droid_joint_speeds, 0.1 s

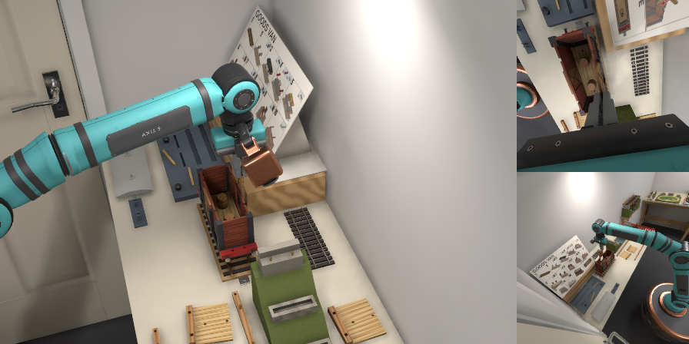R joints 3 20 66 0 94 100, 848 -38 224, 0 0 -100, 98 -22 0, 4. Base. Camera 353 -1095 1243, 34 67 -66, 87 -48 -4

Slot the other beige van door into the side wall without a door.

[0.00, -0.01, 0.06, 0.00, -0.05, 0.00, 1.00, 0.000, 0.000, 0.00]
